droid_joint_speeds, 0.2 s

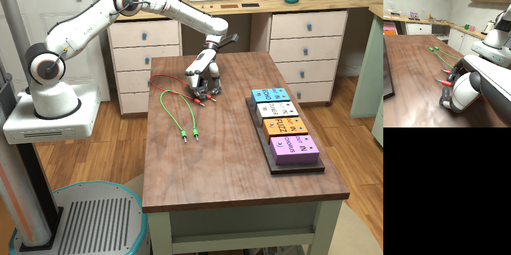R joints -24 56 66 -71 123 139, 618 86 861, 17 -40 -90, -81 -58 11, 10, tips 25 45 154, 25 90 156, 9 62 105, -14 57 94, -30 56 84. Torso joints 495. Camera 492 -1195 1605, 3 82 -57, 100 -6 -3

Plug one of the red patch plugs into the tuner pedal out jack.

[0.01, -0.24, 0.33, 0.43, -0.68, 0.48, 0.91, 0.000, 0.000, 0.000, 0.000, 0.000, 0.000, 0.000, 0.000, 0.000, 0.000, 0.000, 0.000, 0.000, 0.000, 0.000, 0.000]
